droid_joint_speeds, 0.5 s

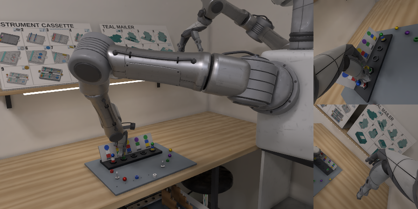R joints 102 65 -56 106 -95 97 -117, 545 -139 452, 0 0 -100, 100 0 0, 104, tips 9 -10 133, 25 112 135, 7 113 135, -11 113 131. L joints 92 59 -128 103 31 -2 66, 653 192 46, 1 -2 -100, -63 78 -2, 1, tips 18 -39 122, 19 -64 123, 7 -48 69, -11 -46 62. Torso joints 746. Base. Camera -158 824 497, 67 -70 -23, -73 -69 -2

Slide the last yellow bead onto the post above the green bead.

[0.00, 0.00, 0.00, 0.00, 0.00, 0.00, 0.00, 0.00, 0.000, 0.000, 0.000, 0.000, 0.000, 0.000, 0.000, 0.000, 0.000, 0.000, 0.000, 0.000, -0.04, -0.01, 0.03, -0.02, -0.01, -0.01, -0.01, 1.00, 0.000, 0.000, 0.000, 0.000, 0.000, 0.000, 0.000, 0.000, 0.000, 0.000, 0.000, 0.000, 0.000, 0.000, 0.000, 0.000]
